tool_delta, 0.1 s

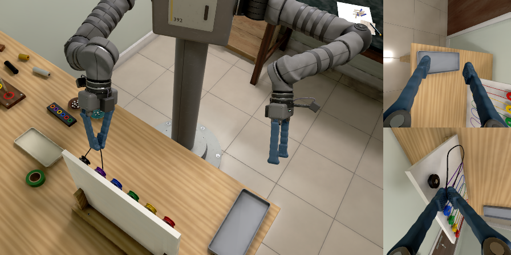R -207 786 518, -7 87 -49, 61 42 67, 0. L 327 823 531, 4 74 -67, -59 -52 -62, 70. Camera 1093, 6 80 60, 100 -8 0

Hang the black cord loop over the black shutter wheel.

R505494500501499500501 L500500500
